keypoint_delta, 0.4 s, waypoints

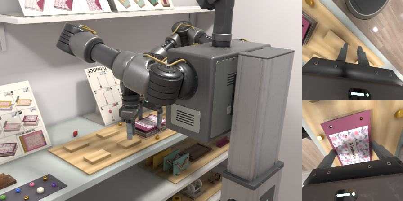R 1 590 1447, -2 100 6, -74 -5 67, 109. L -73 563 1233, 0 100 0, -21 0 -98, 29. Base. Camera 1466, 0 32 95, 100 -1 0

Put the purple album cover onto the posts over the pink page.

R500509500493499506506499495 L500500500 B500500500
